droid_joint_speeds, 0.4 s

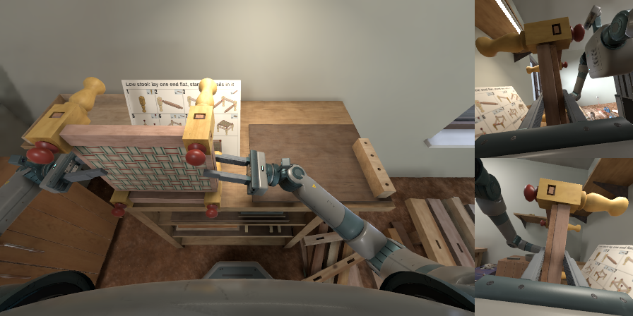R joints 14 27 -43 116 -54 37 -84, 422 84 204, 1 97 26, 100 -1 -2, 44. L joints -3 57 -6 87 -18 92 -98, 424 376 205, 0 -97 25, -100 1 2, 44. Torso joints 775. Base. Head 0 54. Camera 129 5 650, 58 0 -82, 0 -100 0

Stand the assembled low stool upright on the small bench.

[0.03, 0.36, 0.26, 0.15, 0.35, 0.04, 0.32, 0.97, 0.12, 0.01, -0.14, 0.52, -0.01, -0.64, 0.41, 0.97, -0.001, 0.000, 0.000, 0.000, 0.00, 0.00]
